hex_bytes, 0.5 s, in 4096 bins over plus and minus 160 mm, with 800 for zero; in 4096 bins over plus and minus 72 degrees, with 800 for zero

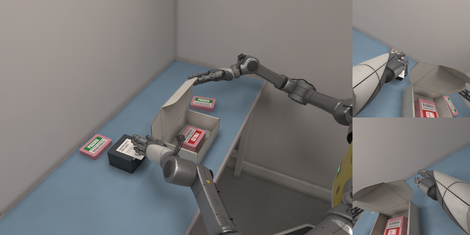R 136 715 1132, -55 36 -75, -77 13 63, 39, tips 30 105 101, 29 155 105, 5 165 110, -19 157 105. L -38 714 792, 28 36 89, 96 -12 -25, 39, tips 30 -105 101, 29 -155 105, 5 -166 111, -19 -156 105. Base. Camera 884, 0 61 79, 100 0 0

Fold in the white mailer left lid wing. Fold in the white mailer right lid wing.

8A88FDA1177E8937D19E78008008008008008008008008008008008008A2714A0D88089B8219EC800800800800800800800800800800800800800800800
